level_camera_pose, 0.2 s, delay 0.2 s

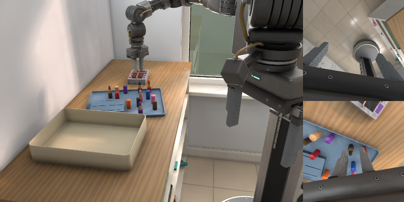R -85 530 1398, -1 100 0, 78 0 62, 27. L 162 259 370, 0 100 0, -43 0 90, 110. Base. Camera 1519, -1 46 89, 100 3 0
R479632600499600500578500562027 L541565342500600500457500590110 B500500500

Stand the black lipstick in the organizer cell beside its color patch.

R480638591500600500578500562027 L540565342
